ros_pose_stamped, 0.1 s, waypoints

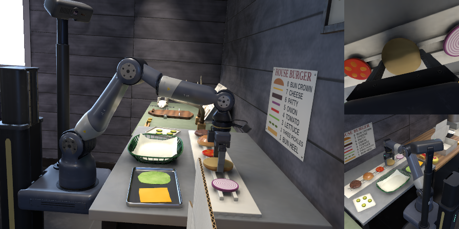R 597 -109 39, 0 -1 -100, 2 -100 1, 94. Base. Camera 444 -1068 391, -2 98 -19, 100 3 6
pose: {position: {x: 0.5970, y: -0.1090, z: 0.0389}, orientation: {x: 1.000, y: 0.011, z: -0.001, w: 0.005}}
gripper: {position: 0.0942}
base: {forward: 0.0000, left: 0.0000, turn_left: 0.000}

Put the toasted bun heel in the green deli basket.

pose: {position: {x: 0.5970, y: -0.1090, z: 0.0689}, orientation: {x: 1.000, y: 0.012, z: 0.001, w: 0.007}}
gripper: {position: 0.0940}
base: {forward: 0.0001, left: 0.0001, turn_left: 0.000}
